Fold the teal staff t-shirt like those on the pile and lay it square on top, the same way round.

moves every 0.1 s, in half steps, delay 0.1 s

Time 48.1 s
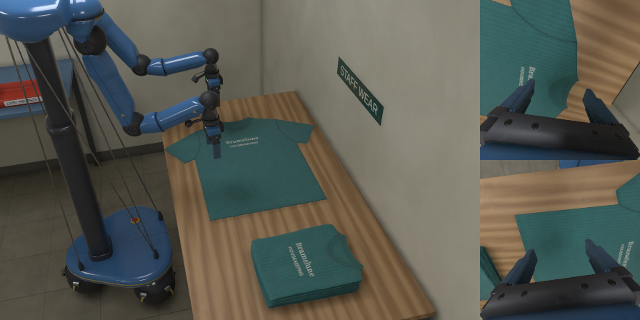C538 R463793646501600500467500595094e387760647 L456800755500600500467500594094e376749752

hold
B500497499
B499488495
R500500498 B498476491
B497465487
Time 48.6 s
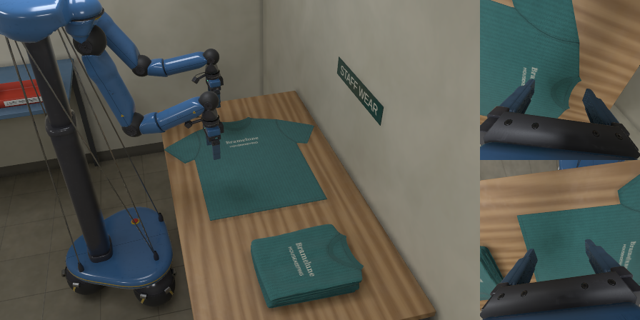C538 R463792643501600499468501595094e387760645 L457800752500600500468501595094e377749749

B497458484
B496454483
L500498494 B496454483
B497458484
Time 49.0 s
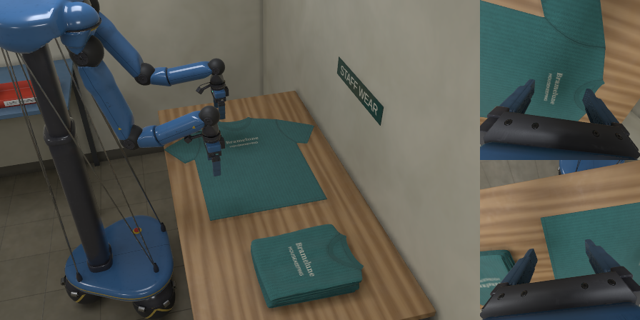C538 R465793616500600500473500596094e389760625 L465800725500600500473500596094e384748730

B498465486
B498475490
B498486494
hold
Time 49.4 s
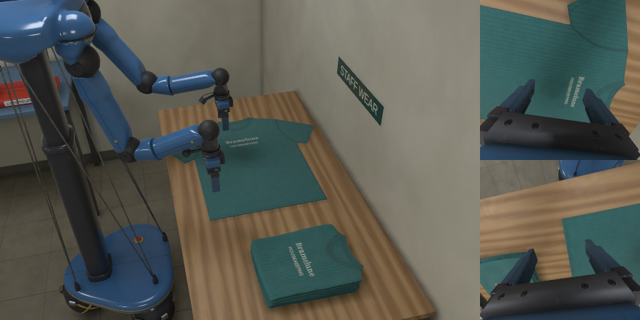C538 R466793596500600500477500597094e390760606 L470800705500600501476499597094e390749711

hold
hold
hold
hold
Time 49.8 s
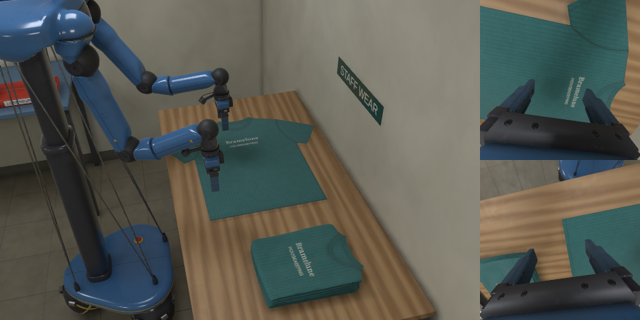C538 R465792598501600500477500597094e390760605 L469800707500600500476500597094e390749710

hold
hold
hold
hold
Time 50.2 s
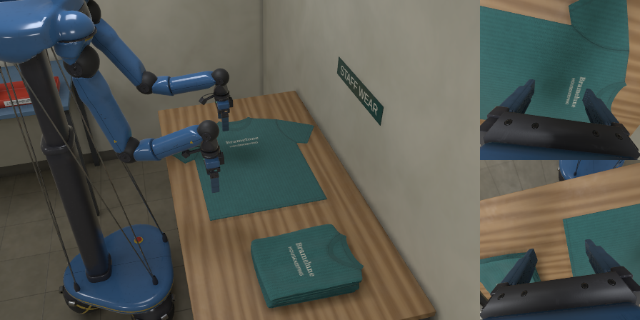C538 R466793596500600500477500597094e390760605 L470800705500600500476500597094e390749710

hold
R506496492
R513492477500502498500
R524486461500504496500
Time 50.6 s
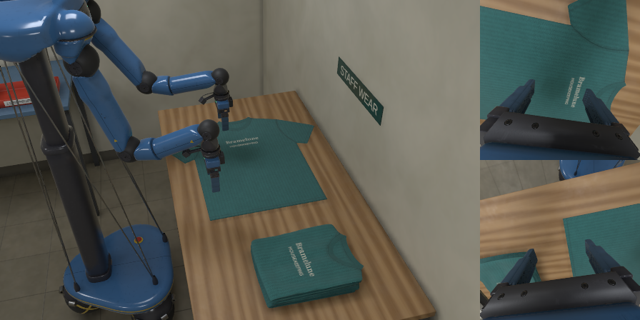C538 R466792596501600500477500597094e391759605 L469800706500600500476500597094e390749710

R530482449502504494500
R537478444502506494500
R539476438500506492500
R541474436500506492500
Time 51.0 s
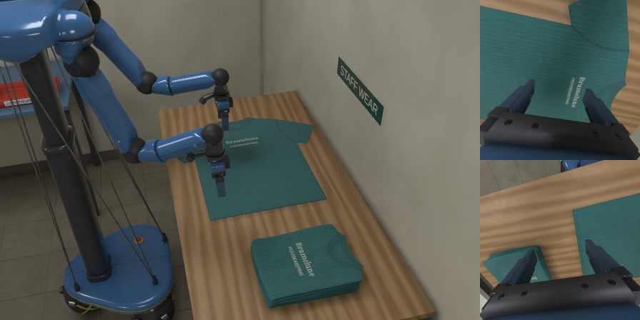C538 R474788584505600501481500598094e397757601 L469800706500600500476500597094e390749710

R543474436500506492500
R543474436500506492500
R541474434500506492500
R541474434500506492500
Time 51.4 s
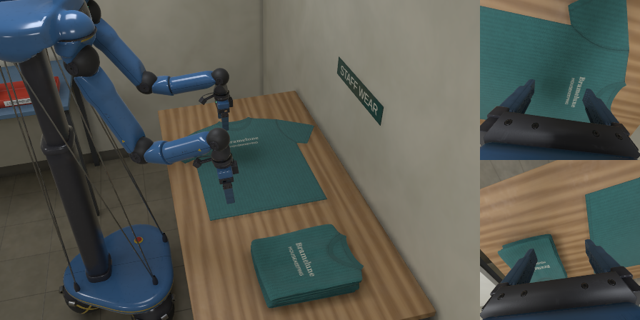C538 R483782569511599502485500599094e405753595 L469800706500600500476500597094e390749710

R541474436500506494500
R541474436500506494500
R541474436500506492500
R537478442500506492500
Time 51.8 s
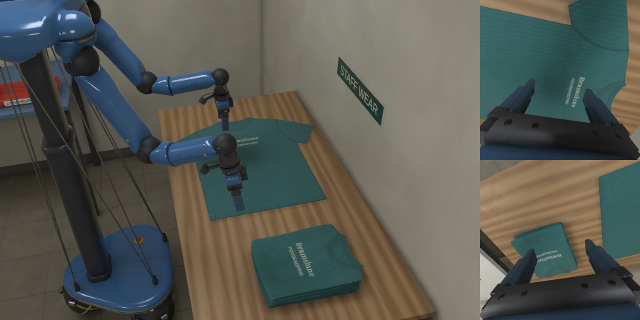C538 R492777554516599502490500599094e414746586 L469800706500600500476500597094e390749710

R532480449500506494500
R524484463500504494500
R515488475
R507494486498502498500
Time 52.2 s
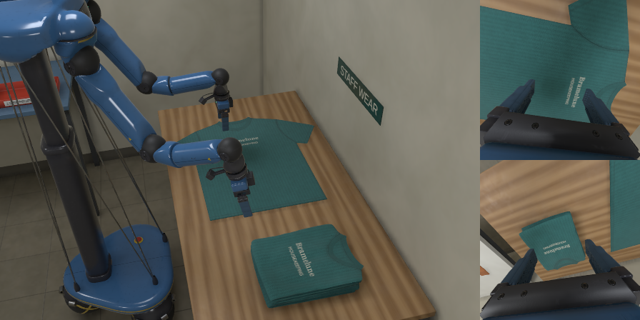C538 R499773544520598502493500600094e419740580 L469800706500600500476500597094e390749710

hold
hold
R500498502
R500500502500500500468 L498500502500500500468
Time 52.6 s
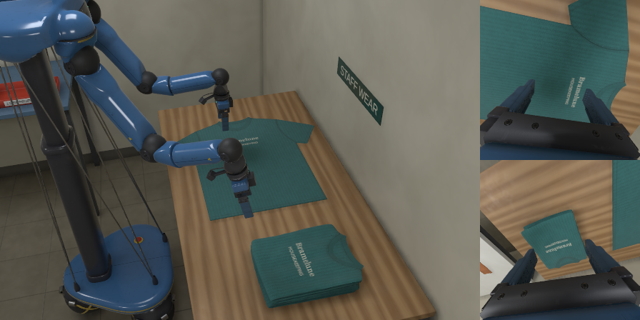C538 R499773543521598501494500600094e420739579 L469800706500600500476500597094e390749710

R498502510500496500500 L496500508500504500500
R495506520500492500500 L493500516500508500500
R492510532498488502500 L489500525500510500500
R490514542498484502500 L486502535500514500500
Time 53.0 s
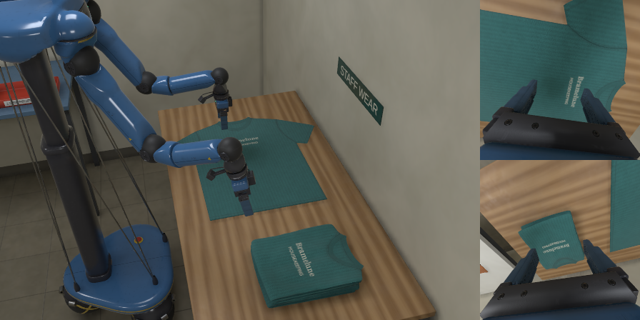C538 R499774546521598502490501599080e419740580 L468800708500600500480500598079e389749711

R488516551498478502500 L482506543500520500500
R487522559498474502500 L480506549500522500500
R485526565498472502500 L477506555500526500500
R483530571496468502500 L475510559500530500500
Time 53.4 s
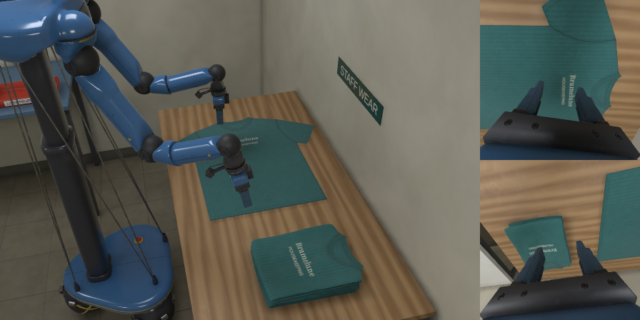C538 R496778558519598503473502596062e416745586 L464801718500600500496500600062e386751714

R483534571496466504500 L475514559500530500500
R485536569498466504500 L475514559500530500500
R485538567498466504500 L475516555500532500500
R485540563496466502500 L477518553502532500500
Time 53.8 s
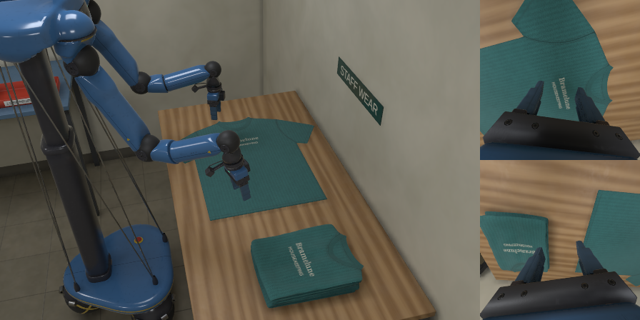C538 R493786574515599505449504586062e411750593 L459804731500600499520500598062e381753719

R487540559496466502500 L480520549502530500500
R487542555498464504500 L480522547500530500500
R487544553498464504500 L482524543500532500500
R486546551496466502500 L482526541500532500500
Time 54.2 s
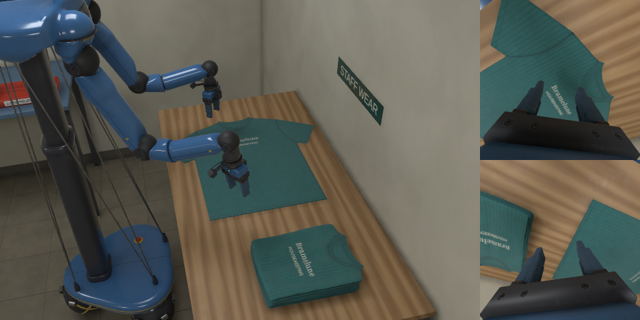C538 R490795587511599506427505568062e407753599 L454809743500600500543500590062e378755722

R488544545496466502500 L484528539500530500500
R490546544498466502500 L484530535502530500500
R490550542498466504500 L486530531502532498500
R490550538496466504500 L487532529500532500500
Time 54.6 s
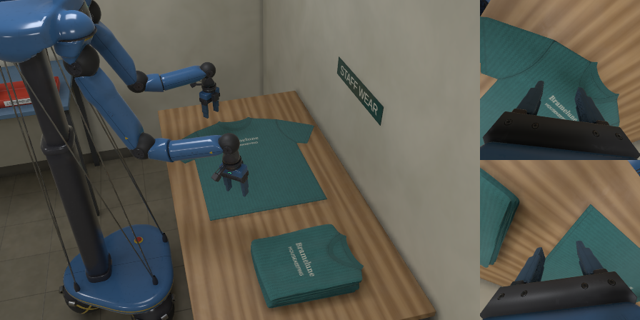C538 R487808599507600505410504543062e404755604 L451817752500600500566500575062e375755725

R490550534496466502500 L489534527500530500500
R491554530496466502500 L491536526500530500500
R493556528496466502500 L489538521500532500500
R493556526498466502500 L491538520500532498500
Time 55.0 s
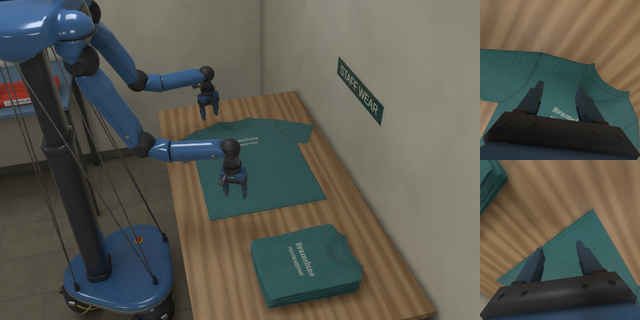C538 R485818605504600504402504521062e403755606 L449824757500600500580501560062e375755727

R493556520498466502500 L493540516500530498500
R495554518496468502500 L493542512502528500500
R497550514496470502500 L496538510502526500500
R498546510498474502500 L498534508500524500500
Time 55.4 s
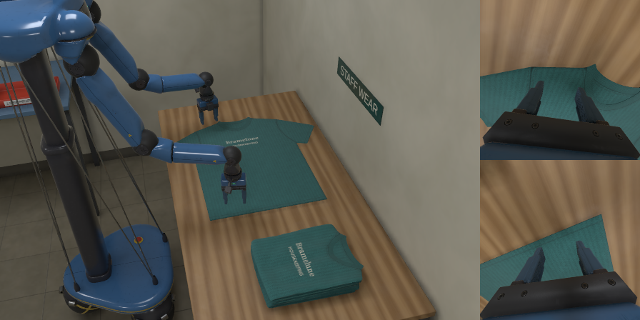C538 R484831610502600502400502495062e405754608 L447833760500600500592500540062e376754729

R498540508498478502500 L498530506500520500500
R498532504498482502500 L498524502500516500500
R498522502498488500500 L498518500500512500500
R498514502500492500500 L500512500500508500500
